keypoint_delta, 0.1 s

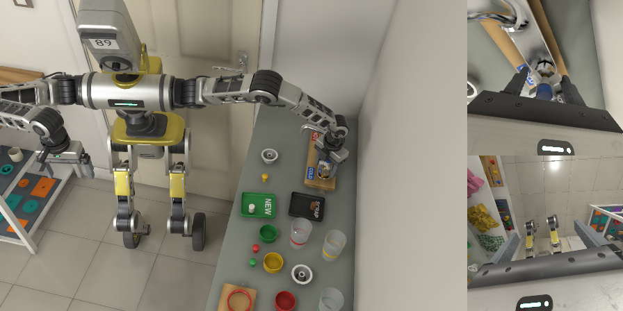R -459 932 743, 0 100 0, -100 0 3, 110. L 353 1121 935, 1 100 0, 61 0 -79, 66. Camera 1190, 1 75 66, 100 -2 0

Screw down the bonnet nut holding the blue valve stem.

R500500500501500500501500501 L501501502501499499498499497
